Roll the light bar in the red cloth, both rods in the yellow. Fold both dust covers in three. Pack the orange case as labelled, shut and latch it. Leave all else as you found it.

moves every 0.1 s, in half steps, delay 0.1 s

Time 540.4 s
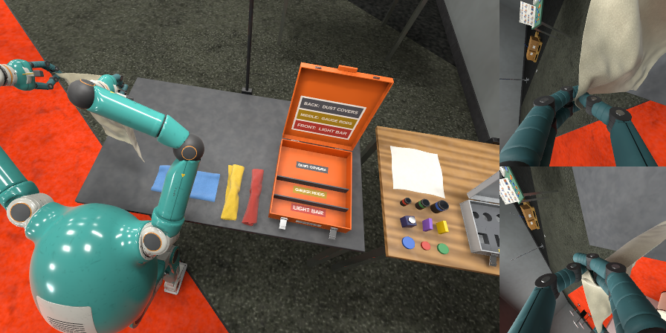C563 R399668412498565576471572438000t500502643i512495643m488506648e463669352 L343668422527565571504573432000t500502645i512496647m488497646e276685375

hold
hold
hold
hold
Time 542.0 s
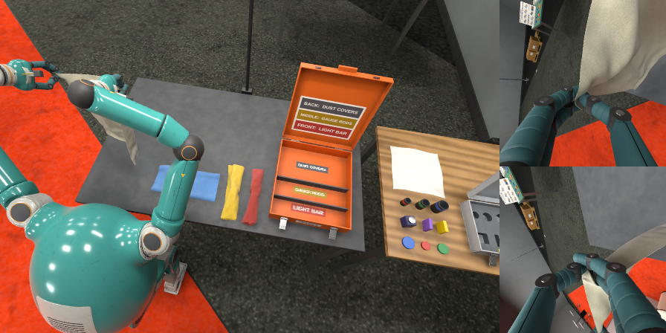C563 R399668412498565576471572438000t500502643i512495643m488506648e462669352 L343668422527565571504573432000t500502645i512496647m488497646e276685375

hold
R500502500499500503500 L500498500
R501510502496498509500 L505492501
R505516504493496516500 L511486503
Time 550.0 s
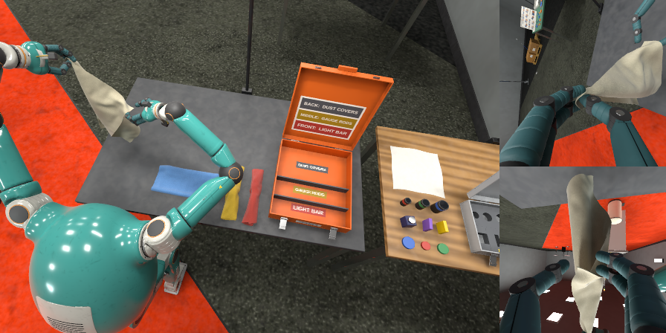C563 R395707419417543536464509407038t500472645i512527646m488527646e494720357 L359656427527566570503572431000t500502645i512496647m488497646e295675379

hold
hold
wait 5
R507504496498496501500 L500500500500510500500
R515508493498492504500 L500500500500518500500
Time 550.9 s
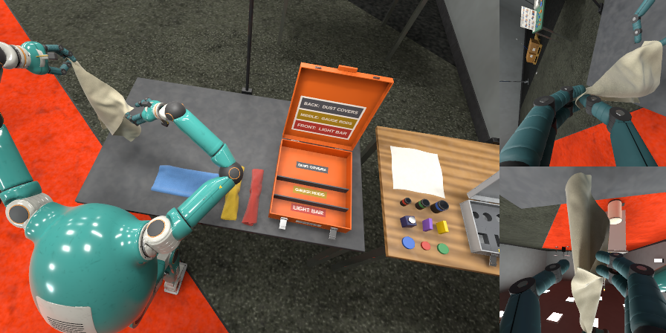C563 R395707419417543536465509407038t500472645i512527646m488527646e494720356 L359656427528566570502572431000t500502645i512496647m488497646e295676380

R519510493498492504500 L500500500500522500500
R519510493497492502500 L502498499502524499500
R519510493497492502500 L502498499502524499500
R519510493498492504500 L500500500500524500500
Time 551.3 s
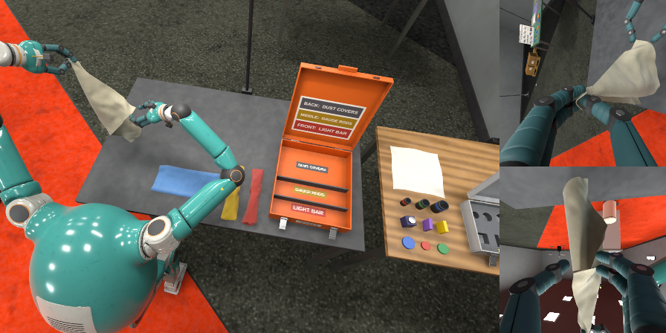C563 R399709417414542530470506405038t500472645i512527646m488527646e496724355 L360656426539565565491573432000t500502645i512496646m488496646e292678380

R519510493498492504500 L502500499500524500500
R518506491498492504500 L503500498500524500500t500472481
R514506489497492502500e510504489 L505500497500524500500
R514506489497494502500e508502490 L505500497500524500500
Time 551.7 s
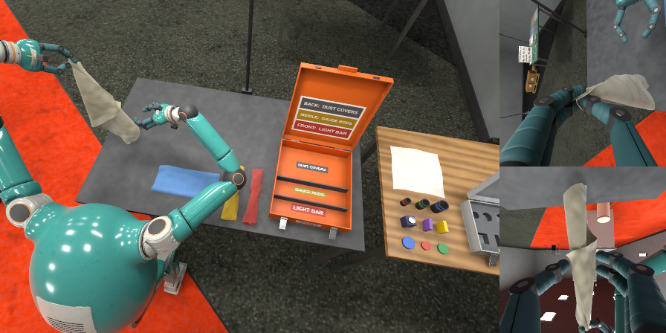C563 R403711416412540525475504403038t500472645i512527646m488527646e497726354 L360656426549566558481573434000t500502645i512496646m488496646e291680381

R512502488497494502500 L507500496500524500500
R512502488498492501500 L509500495500522500500m500523487
R511504487498492501500 L510500494500522500500
R511502487497492502500 L510500494502524499500
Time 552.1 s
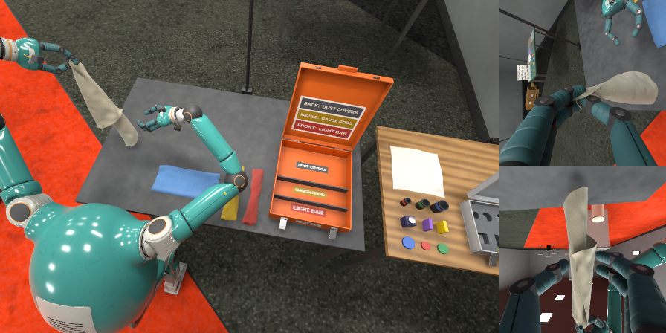C563 R405712413410540519480502402038t500472645i512527646m488527646e499727352 L362656425558566548469572438000t500502645i512496646m488496647e291682382

R511502487497492502500 L510500494502524499500
R509502488497494502500 L509500495500524500500
R511502487498494501500 L510500497500524500500
R512502486498492501500 L511500496500524500500
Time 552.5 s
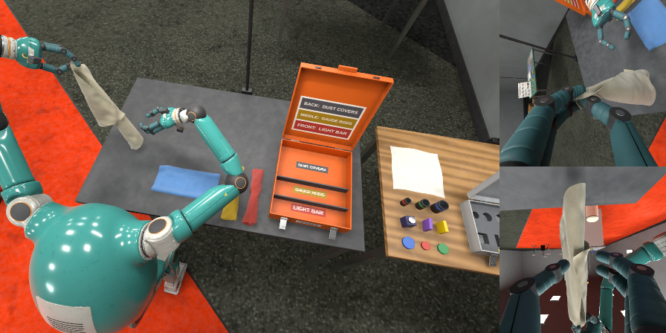C563 R407712410409539514485499401038t500472645i512527646m488527646e499729351 L364656423565565538459573445000t500502645i512496646m488496647e292683384

R512502488497492502500 L510500494500524500500
R509502488496492500500 L509500495500524500500
R511502487497492502500 L509500495500522500500
R511502487497494502500 L510500494500522500500
